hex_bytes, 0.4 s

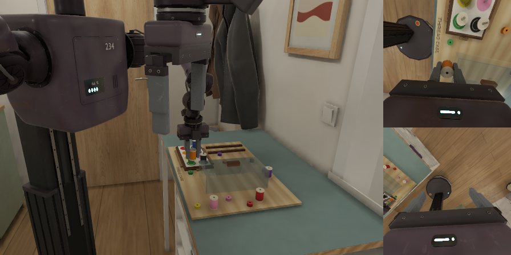R -13 108 369, 0 100 0, -40 0 -92, 110. L 8 438 921, 0 100 0, 96 0 29, 27. Base. Camera 559, 0 34 94, 100 -1 0

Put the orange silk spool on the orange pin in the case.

800800800800800800000C978C97FC800800800FFF800800800
